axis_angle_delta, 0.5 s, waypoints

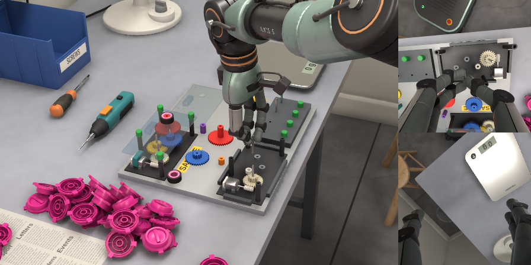R 621 -17 216, 0 0 -100, 0 100 0, 126, tips 0 -75 146, 12 74 147, -12 74 147. L 287 383 82, -5 -10 -99, -43 90 -7, 0, tips 0 7 145, 12 -7 147, -12 -3 146. Base. Camera -415 923 735, 69 -43 -59, -55 -83 -4

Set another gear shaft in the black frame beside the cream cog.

right position: 0.0 0.0 0.0; rotation: 0.72 -0.70 -0.04 0.1
left position: -1.6 2.0 -0.4; rotation: 0.02 0.01 -1.00 7.6; thumb: 0.0 -0.3 -0.1; index: 0.0 0.3 -0.2; middle: 0.0 0.2 -0.1
base: 0.0 0.0 0.0
